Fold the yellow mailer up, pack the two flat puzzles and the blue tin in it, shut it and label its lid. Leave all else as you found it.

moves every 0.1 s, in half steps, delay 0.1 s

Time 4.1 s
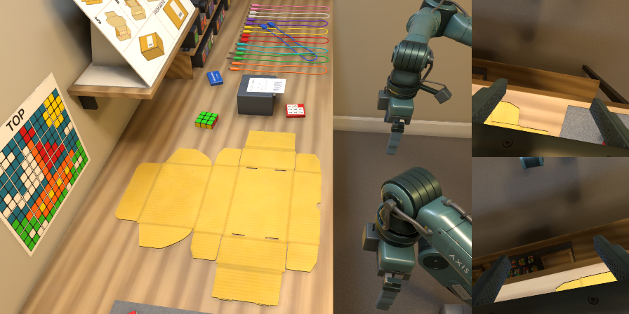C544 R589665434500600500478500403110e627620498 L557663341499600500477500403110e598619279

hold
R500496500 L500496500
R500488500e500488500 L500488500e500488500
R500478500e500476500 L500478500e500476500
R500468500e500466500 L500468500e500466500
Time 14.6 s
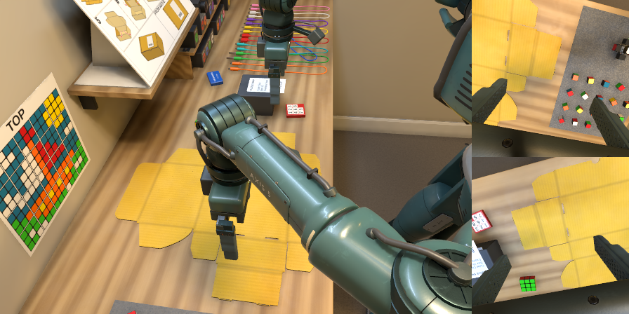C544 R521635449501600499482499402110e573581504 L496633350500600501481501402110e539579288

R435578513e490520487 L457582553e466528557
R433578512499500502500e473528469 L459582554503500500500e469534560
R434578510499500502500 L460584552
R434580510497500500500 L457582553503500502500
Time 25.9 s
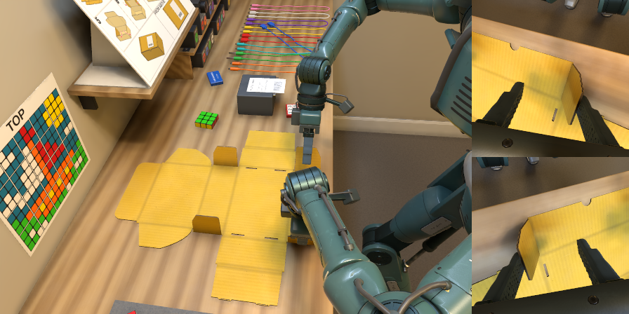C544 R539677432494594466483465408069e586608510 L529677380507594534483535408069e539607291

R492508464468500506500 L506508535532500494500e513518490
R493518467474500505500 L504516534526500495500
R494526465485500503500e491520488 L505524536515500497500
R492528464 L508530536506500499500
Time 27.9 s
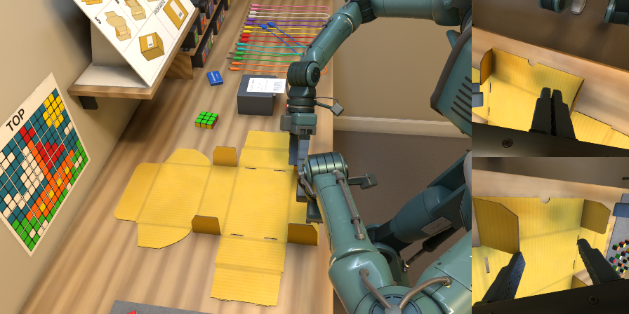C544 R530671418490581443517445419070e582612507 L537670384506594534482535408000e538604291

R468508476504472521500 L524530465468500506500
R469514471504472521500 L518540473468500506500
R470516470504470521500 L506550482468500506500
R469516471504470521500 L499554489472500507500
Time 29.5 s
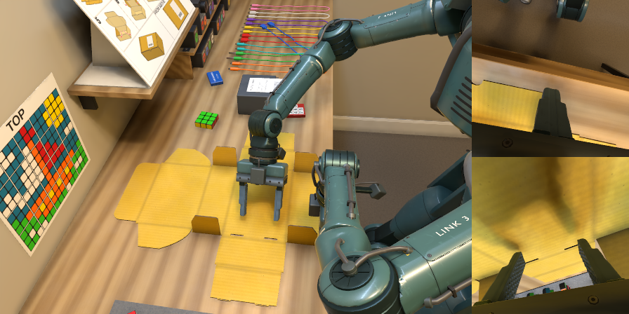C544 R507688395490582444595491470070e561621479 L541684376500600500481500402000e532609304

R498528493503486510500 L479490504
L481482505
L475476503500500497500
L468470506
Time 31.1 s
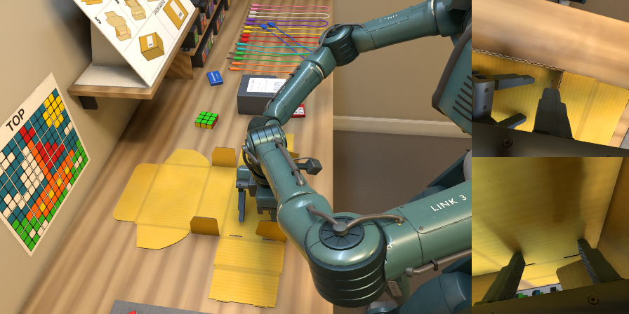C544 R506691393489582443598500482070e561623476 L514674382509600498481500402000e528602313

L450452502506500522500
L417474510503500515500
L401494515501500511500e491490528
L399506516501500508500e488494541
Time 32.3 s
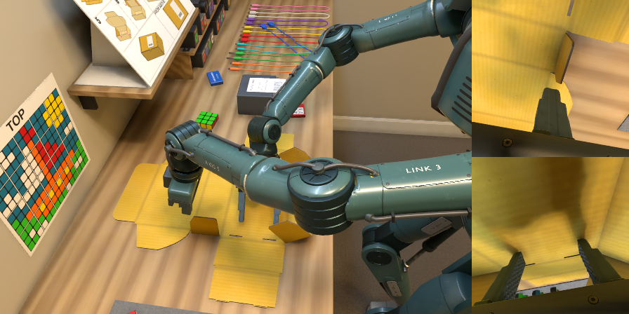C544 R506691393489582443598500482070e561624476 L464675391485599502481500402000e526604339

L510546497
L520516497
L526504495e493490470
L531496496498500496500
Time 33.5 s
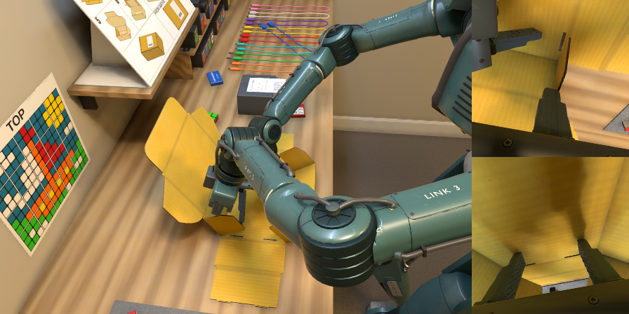C544 R506691393490582443598500482070e561624476 L483672388468595506481499402000e526600318

L543526493504500505500e506504479
R504518505503500500510 L535526494500500503500
R512496534508500499500 L519526495500500500500
R525470569516500495500 L507526498
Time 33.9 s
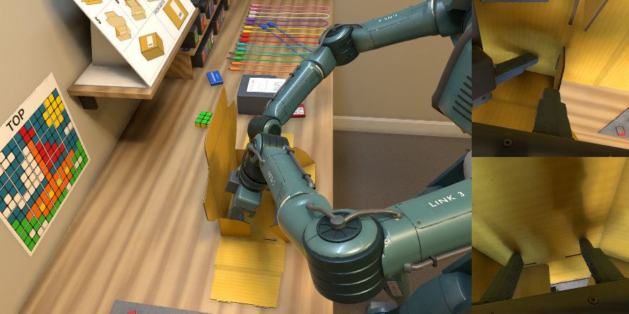C544 R506691394490582444598500482079e561623476 L491675387463592507481500402000e528600314

R528442582524502495500
R532434577530500493500 L500520497
R535432572533500493500
R540432573536500492500e502424537
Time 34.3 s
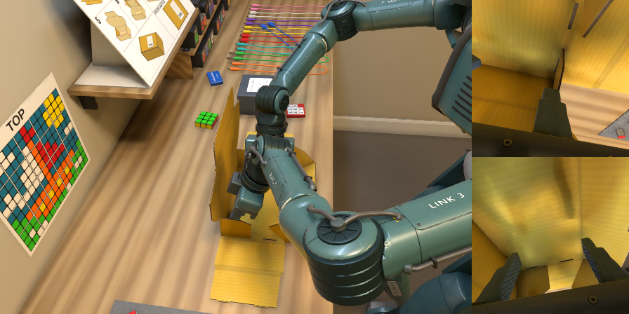C544 R513679411493592461598500482080e563613488 L492675387463593507481500402000e528601313

R548442575537500491500
R557458577537502491500
R568478579536502492500
R570490576533500493500
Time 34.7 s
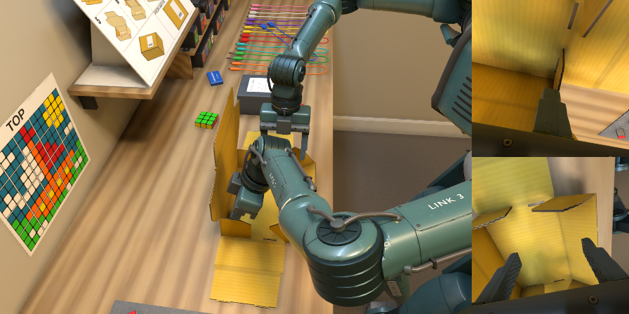C544 R525668427497599487598500482080e565599496 L492675387463593507481500402000e528601313

R545496550522500494500
hold
R500502503
hold
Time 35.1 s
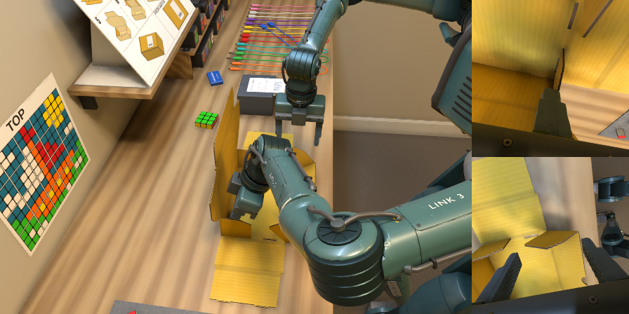C544 R533667436500600500598500482080e569595500 L492675387463593507481500402000e528601313

hold
hold
hold
R497504500
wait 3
R491536496
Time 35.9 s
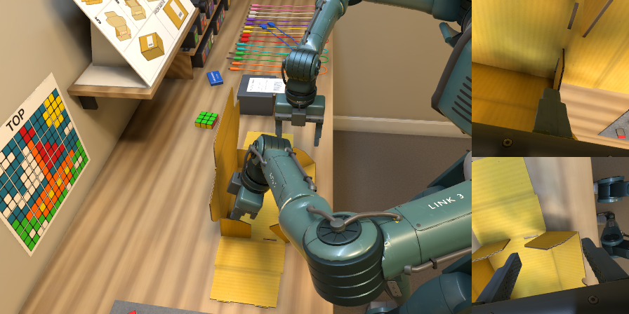C544 R533667436500600500598500482080e569596500 L492675387463593507481500402000e528601313

R482564494500498500500e486524482
R464544500
R450508507
R448494508
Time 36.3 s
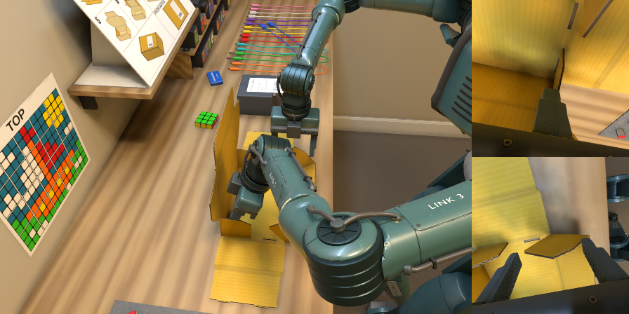C544 R531675435500600500598500483080e566599497 L492675387463593507481500402000e528601313

R450496510
R451506511
R453512509502500501494
R461518508
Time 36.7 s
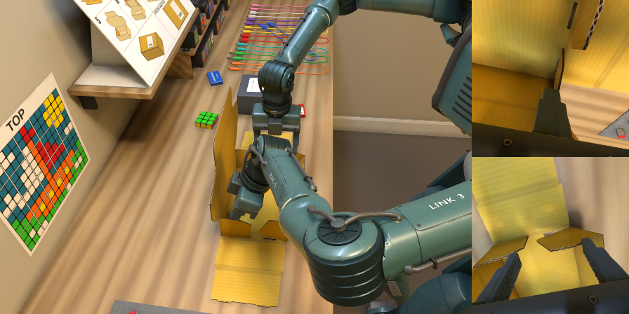C544 R519674437501600500598499483080e563599493 L492675387463592507481500402000e528601313

R472520507500500503489
R485522503
R493522502 L500514497
R500520500 L498490493499498494500
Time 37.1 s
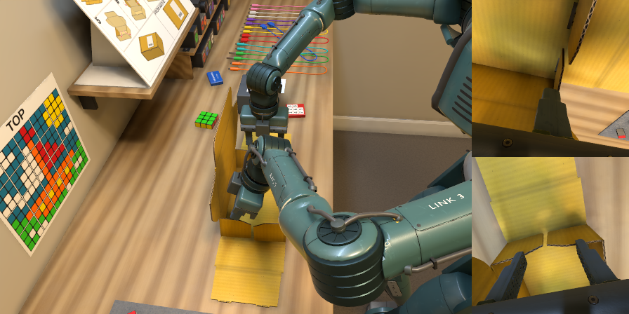C544 R513676438501600500598499483065e561600491 L492675387463592507481500402000e528601313

L497466485497498490540
L500464460499500484540
L506482429499500479540
L509500416500500477540e523486437
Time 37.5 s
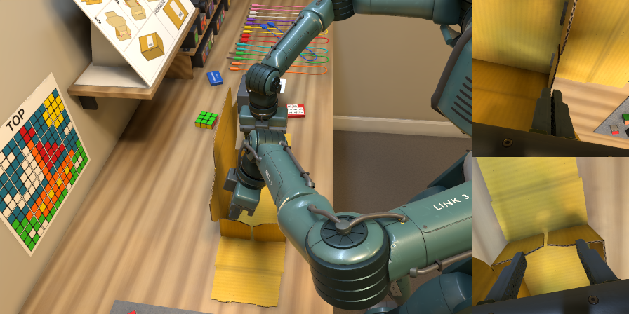C544 R513676438501600500598499483066e561600490 L492670382469595506482500402007e528598309

L509514416501502476540e526492439
L510536422500502477540e524506453
L511558433498500476540
L511568443498500476540
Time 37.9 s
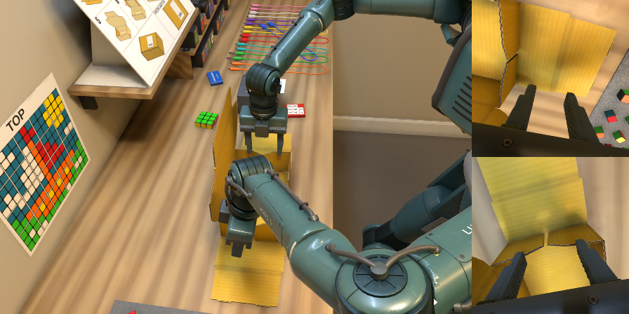C544 R513676438501600500598499483066e561600490 L494673364486599506481504402043e534597296

L508570453497500480536
L505564471499500489500
L501554488
L498540496
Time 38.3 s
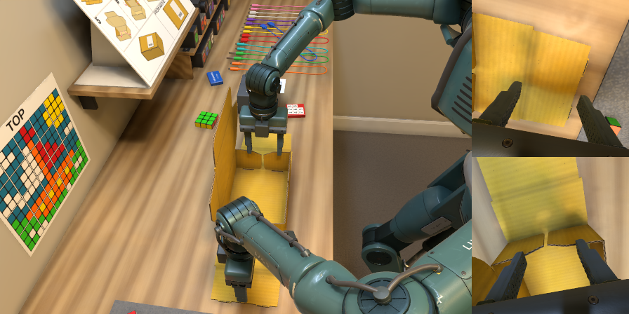C544 R513676438501600500599499483066e561600490 L496687353500600505482505402079e536604294

L497526500
L499512502
L499512502
L499512502501500498500
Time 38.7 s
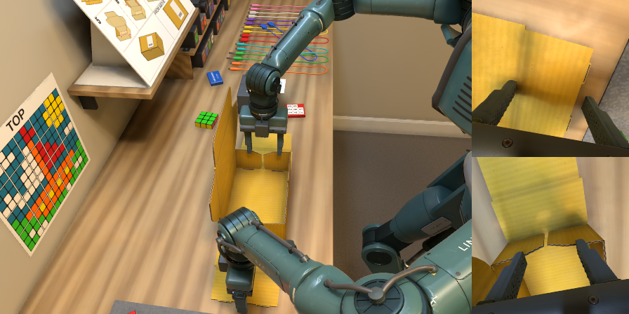C544 R513676438501600500599499483066e561600490 L496692353500600504482504402088e536606296

hold
L500510503
L503506510
L504502518
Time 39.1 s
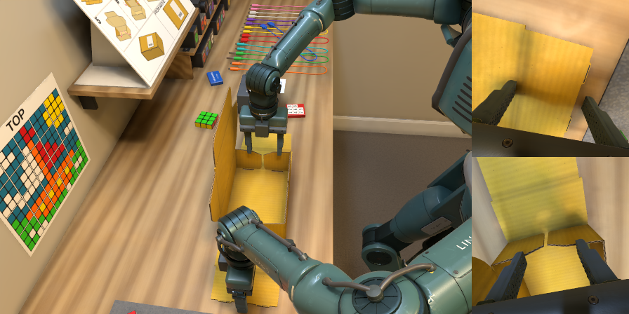C544 R513676438501600500599499483066e561600490 L496692353500600503482503402088e536606296

L505502524
L502502517
L501500511
L501496508
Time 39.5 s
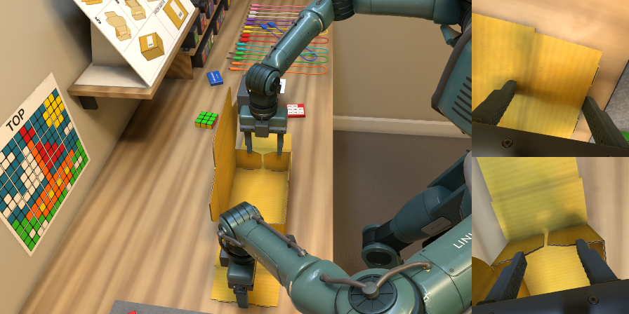C544 R513676438501600500599499483066e561600490 L497692355500600503482503402088e535606297

L501484508504500498500e499484494
L501470508507500498500
L502456514512500497500
L503448522518500496500
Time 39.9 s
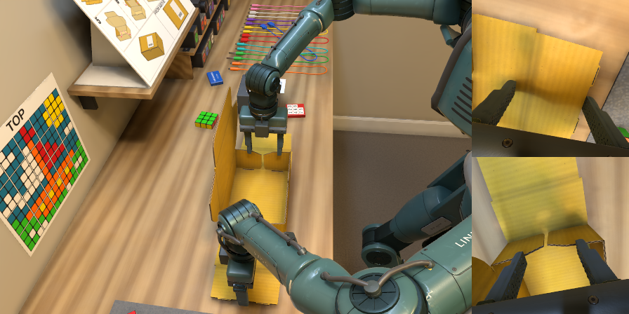C544 R513676438501600500599499483066e561600490 L497689356501600505483505402088e535604296

L504448531521500496500
L506454538521500496500
L507462543517502498500
L506476538511502499500
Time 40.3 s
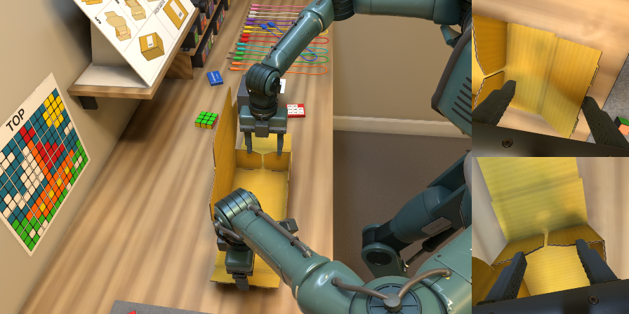C544 R513676438501600500599499483066e561600490 L497679359503599516483516403088e537601292

L497504490497500500500
L490534444484500501500
L489550446483500502500e501504498
L494556475488500503500
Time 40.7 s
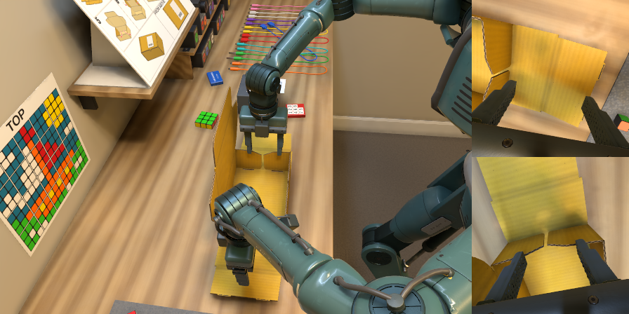C544 R513676438501600500599499483066e561600490 L497678358502599515482515403088e537601291

L495558494489500501500
L497554498490500500500
L501532511500500500500
L503502525510500500500
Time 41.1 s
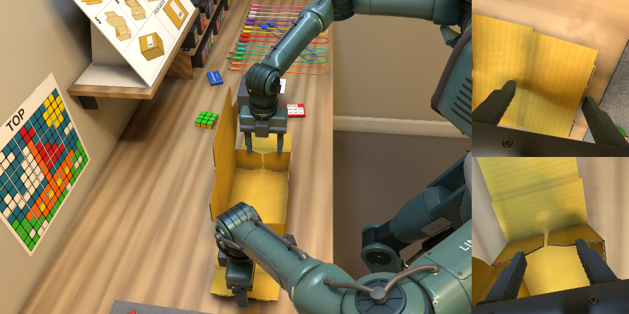C544 R513676438501600500599499483066e561600491 L497690354501600506482506402088e536605295

L505458536518500496500
L506424548524500495500
L511412569525500497500e499476494
L513418573521500496500e491476508
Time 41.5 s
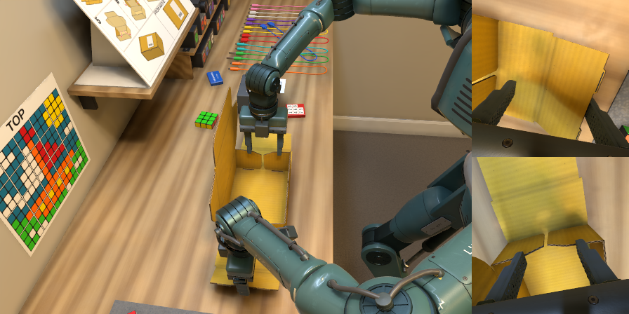C544 R513676438501600501599499483066e561600490 L498682361503598518483518403088e537604293

L513432575e482476524
L513448573504502498492
L513464573500502500500
L512478567497500500485
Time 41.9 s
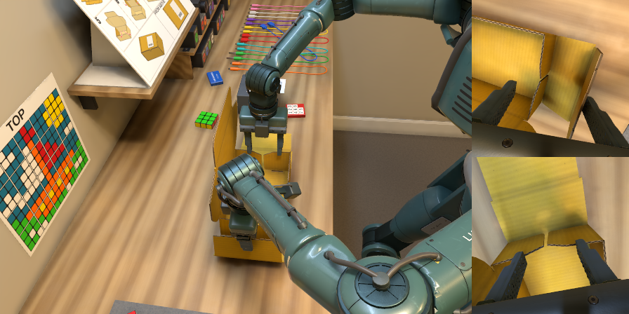C544 R513676438501600500599499483066e561600490 L501667377504596527483527405083e533598298

L509494560494500501500
L507506553492500501483
L508518546489500501500
L507528540484500501500
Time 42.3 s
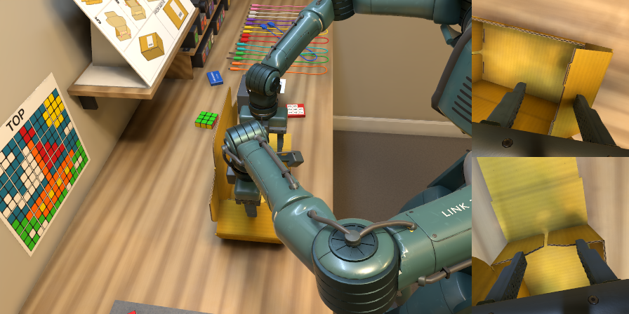C544 R513676438501600500599499483066e561600490 L503664390503598522483522404059e528598310

L504536531478500503500
L505536524474500505500
L502522514483500502500e494498548
L499510504e498494516
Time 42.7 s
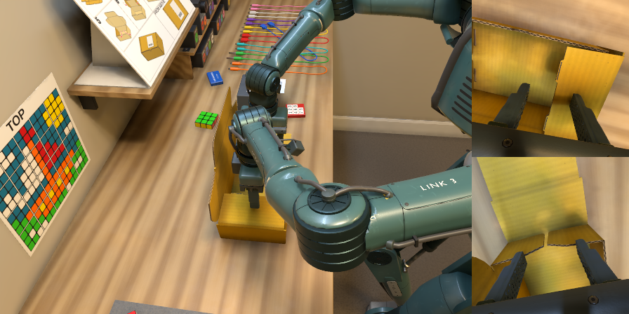C544 R513676438501600500599499483066e561600490 L504670397500600506482506402054e525598324

hold
hold
L497502500500500500500
R500518500499502502507 L496508502498500503486
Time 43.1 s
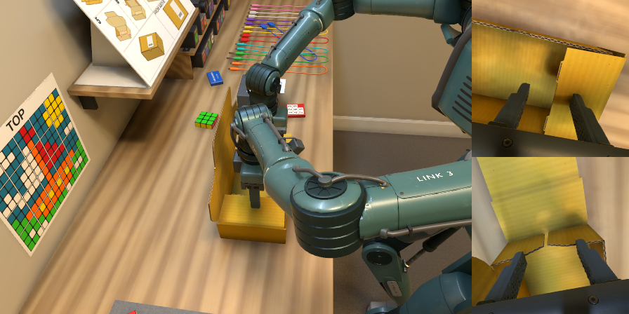C544 R513676438501600500599499483066e561600490 L505671398500600503482503402054e525598327

R500516500 L498522506493500510500
R500514500 L497534508489500514475
R500516500500500500500 L495540504487500517500
L491540496488500519479
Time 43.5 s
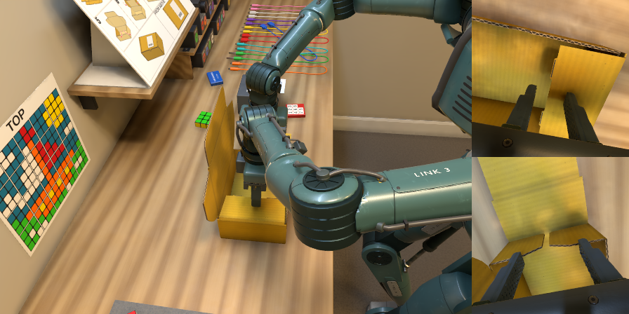C544 R512675438500600500598500482072e561600491 L505675399494600498482497402033e525598330

L491544488491500518500
L490544480493500520483
L489538474494500518500
L488534473496500512500
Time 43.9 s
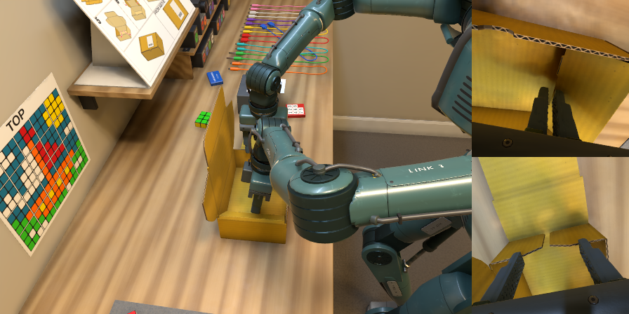C544 R512675438500600500598500483072e561600491 L503683396479597490484486402003e525601334

L491534476496500505500
L493534482
L494530491e502510501
L496524492500498500500e501504498
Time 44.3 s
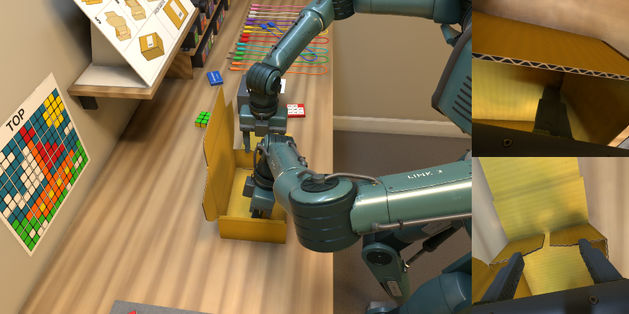C544 R512675438500600500598500483072e561600491 L501690391473596487484483403000e526604332

L495516486
L495516481500500500513
L494514475499500504500
R502518501501500498500 L492514471498500509527
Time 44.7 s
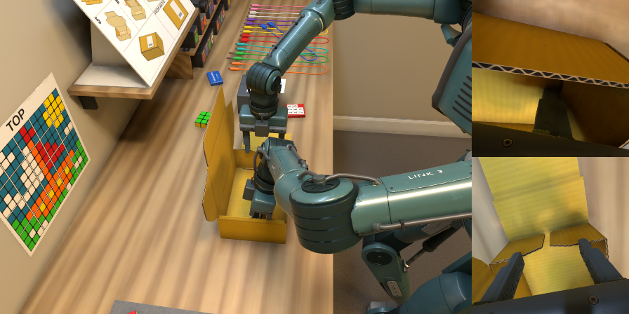C544 R512675438499600500598501483072e561600491 L501691391473596490484485402000e526604331

L491514476502500517500
L492514481506500522500
L491514483509500522500
L488514486509500524500
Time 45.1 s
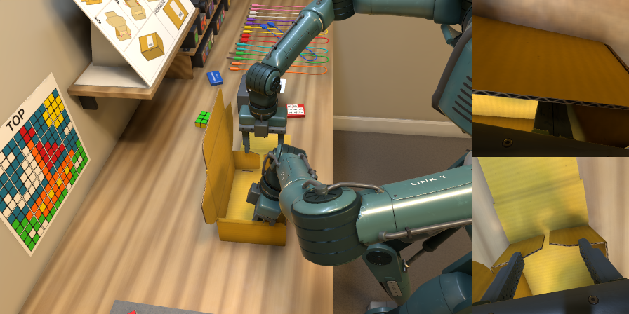C544 R512675437499600500598501482073e561600490 L501691389462592495484488402001e526604326

L480516490510500533500
L476520495512502534500e505522496
L478534499509502524500e506524499
L481542498509502514500
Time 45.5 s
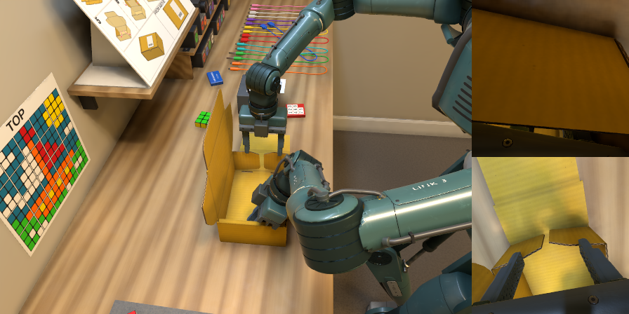C544 R512675437499600500598501482073e561600490 L499689389445584500485490402027e526605325

L484546501508500509500
hold
hold
R494506501 L494506501500500500500
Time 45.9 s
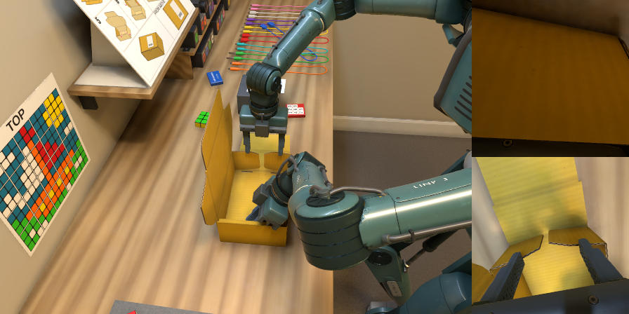C544 R512675437500600500598500483073e561600490 L498690389443582499485488402027e526605326

hold
hold
R502508501
hold
